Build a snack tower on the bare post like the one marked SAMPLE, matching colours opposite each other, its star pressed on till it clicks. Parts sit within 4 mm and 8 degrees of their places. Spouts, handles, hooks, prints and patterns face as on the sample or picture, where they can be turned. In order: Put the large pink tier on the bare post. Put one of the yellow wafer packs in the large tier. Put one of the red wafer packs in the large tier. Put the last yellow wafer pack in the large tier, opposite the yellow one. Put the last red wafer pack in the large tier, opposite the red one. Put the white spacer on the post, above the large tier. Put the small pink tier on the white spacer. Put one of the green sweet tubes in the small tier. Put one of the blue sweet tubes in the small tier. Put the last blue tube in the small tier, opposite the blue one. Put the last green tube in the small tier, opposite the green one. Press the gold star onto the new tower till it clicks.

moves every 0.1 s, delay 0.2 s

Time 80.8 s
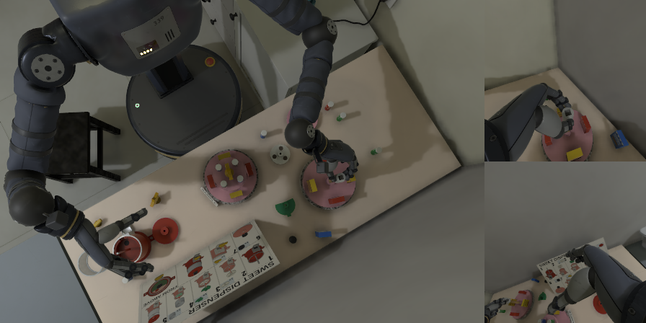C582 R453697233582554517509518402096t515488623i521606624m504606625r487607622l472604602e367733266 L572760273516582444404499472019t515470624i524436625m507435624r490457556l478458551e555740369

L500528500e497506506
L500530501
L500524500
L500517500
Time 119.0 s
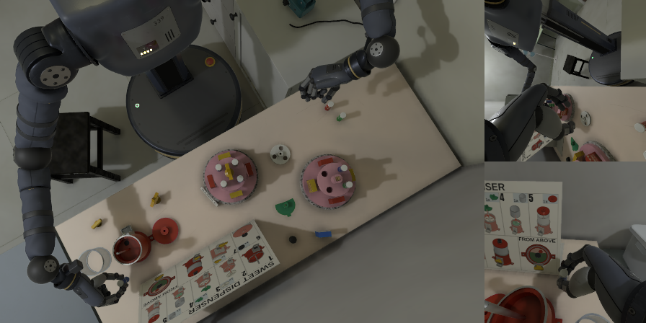C582 R415779197555581518531500405011t516534624i524558625m506561625r490541557l478541551e359751287 L555749328489588454597499477030t515476624i524431625m506431625r490460566l479461560e570698417

R508453509500498500500t500510497i499495498r500502499
R514451514500498500500
R518453517500498500500
R522457521500498500500
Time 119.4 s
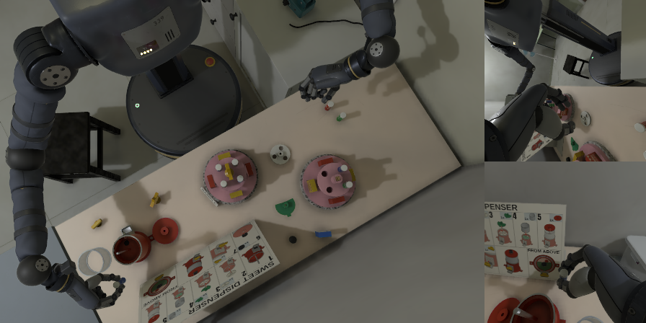C582 R418761200555581518532500405011t515534624i524558625m506561625r490543556l478542551e356746284 L555749328489588454597499477030t515476624i524431625m506431625r490460566l479461560e570698417

R526461524500498500500
R530465526500497500500
R534469527e510498490
R537473528500498499500
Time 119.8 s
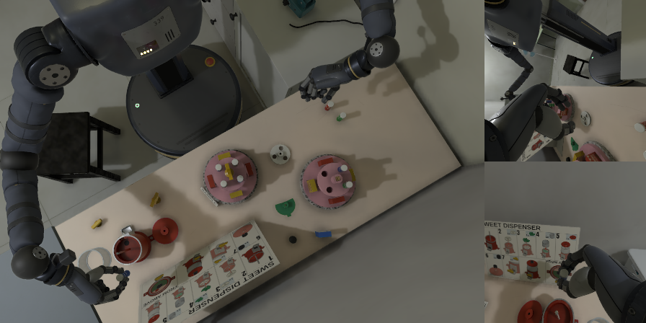C582 R427745208554582519534500406011t515534624i524558625m506561625r490543556l478542551e355743282 L555750328489588454597499477030t515476624i524431625m506431625r490460566l479461560e570698417

R539477528499497499500
R541482528
R543485528500498500500
R544489528500498500500
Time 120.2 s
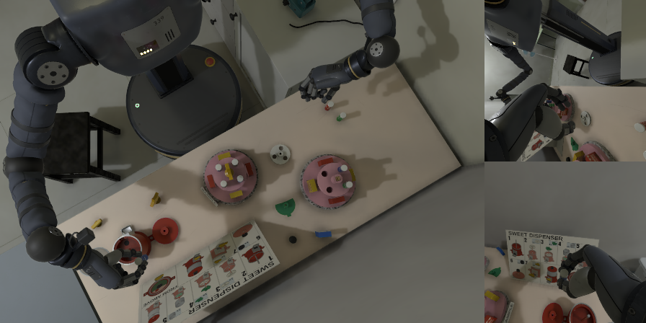C582 R442733220554582521538499407011t515534624i524558625m506561625r490543556l478542551e360742277 L555750328489588454597499477030t515476624i524431625m506431625r490460566l479461560e570698417

R545492527500497500500
R546495526
R547497525500498499500
R548500524500498499500
